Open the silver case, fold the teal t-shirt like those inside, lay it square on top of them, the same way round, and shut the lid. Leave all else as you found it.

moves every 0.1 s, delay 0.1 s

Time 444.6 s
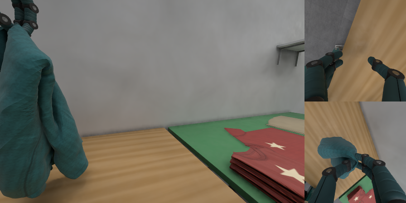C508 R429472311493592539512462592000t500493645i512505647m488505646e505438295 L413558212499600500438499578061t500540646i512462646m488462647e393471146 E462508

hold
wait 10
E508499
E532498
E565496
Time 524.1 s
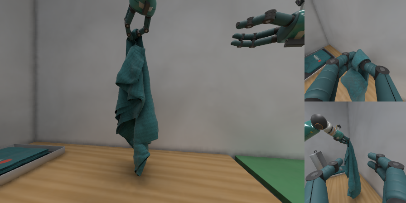C500 R565449334414480548548501587060t500461645i512538647m488538647e627519260 L480434363453543577585499552000t500509645i512495649m488493648e464436263 E488500

hold
hold
hold
hold
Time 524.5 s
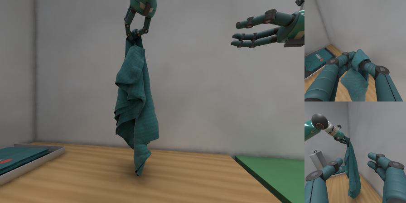C500 R565449334414480548548501587060t500461645i512538647m488538647e627519260 L480434363452542577585499553000t500509645i512495648m488493648e465436263 E488500

hold
hold
hold
hold
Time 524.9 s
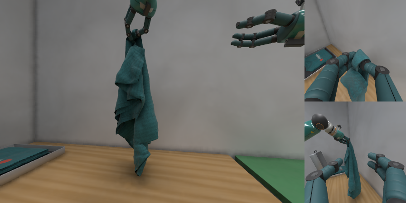C500 R565449334414480548548501587060t500461645i512538647m488538647e627519260 L480434363452542577585499553000t500509645i512495648m488493648e465436263 E488500

hold
hold
hold
hold
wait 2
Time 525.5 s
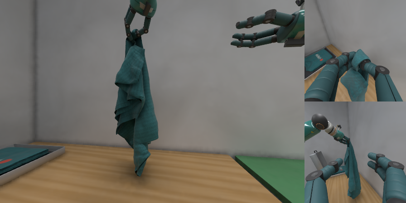C500 R565449334414480548548501588060t500461645i512538647m488538647e627519260 L480434363452542577585499553000t500509645i512495648m488493648e465436263 E488500

hold
hold
R496507500t500494500i500506500m500506500
R492514501499500498500
R489519502
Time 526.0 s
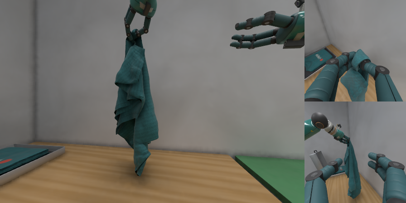C500 R563452334414481548548500587067t500457645i512542647m488542647e627520259 L480434363452542577585499553000t500509645i512495648m488493648e465436263 E488500

R488521503499499497500
R486524504498499497500
R485525503498500497500
R484527503498500497500
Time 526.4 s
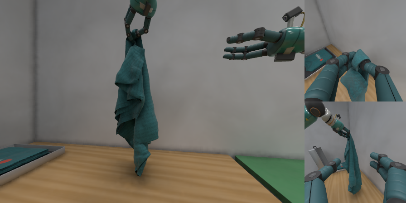C500 R557462335413486547548501588071t500455645i512544647m488544647e625524258 L480434363452542577585499553000t500509645i512495648m488493648e465436263 E488500

R483529503498500496500
R483530503498500496500
R482532504498500496500
R481532504498500495500
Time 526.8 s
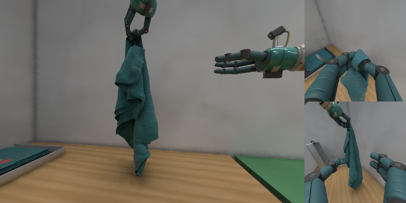C500 R550475337413492548548500588071t500455645i512544647m488544647e623528256 L480434363452542577585499553000t500509645i512495648m488493648e465436263 E488500

R480532504498499495500
R481533504498499496500
R481534504497500496500
R480534504497500495500
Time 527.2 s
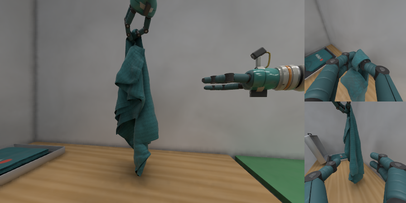C500 R540491339412500547547500588071t500455645i512544647m488544647e621532255 L480434363452542577585499553000t500509645i512495648m488493648e465436263 E488500

R480533504498500495500
R481532504498500496500
R482531504498500496500
R482530504498499496500
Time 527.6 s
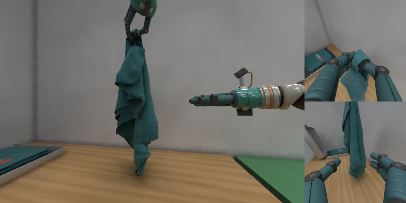C500 R533504340412506547547500588071t500455645i512544647m488544647e618535256 L480434363452542577585499553000t500509645i512495648m488493648e465436263 E488500

R483529503498499496500
R484528503498500496500
R485527503498500496500
R486524503498500497500
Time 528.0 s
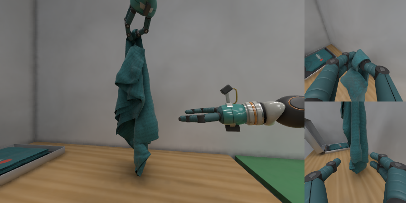C500 R525517342412513546547500588071t500455645i512544647m488544647e614538257 L480434363452542577585499553000t500509645i512495648m488493648e465436263 E488500

R487522503498500497500
R489519503
R490516502499500498500
R494509500
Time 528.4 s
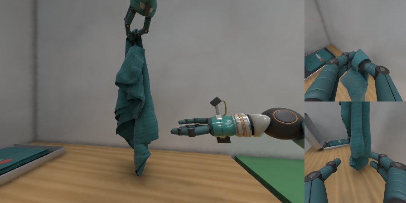C500 R520525343413516546547500588071t500455645i512544647m488544647e611540257 L480434363452542577585499553000t500509645i512495648m488493648e465436263 E488500

R498503500
hold
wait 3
R501500499
hold
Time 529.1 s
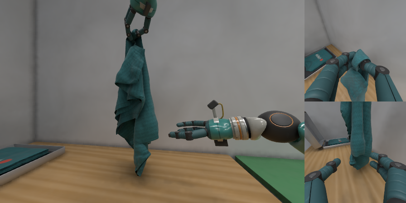C500 R520525343413517546547500588071t500455645i512544647m488544647e611540257 L480434363452542577585499553000t500509645i512495648m488493648e465436263 E488500

R501500499
hold
hold
hold
R498500504500498500500t500495500i500504500m500504500
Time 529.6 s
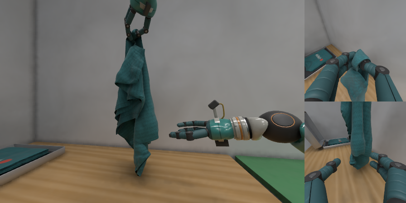C500 R521525343413517546547500588071t500455645i512544647m488544647e611540257 L480434363452542577585499553000t500509645i512495648m488493648e465436263 E488500

R495501508500496500500
R493501510499495500500
R492501511499495499500t500499500
R491501511500494499500
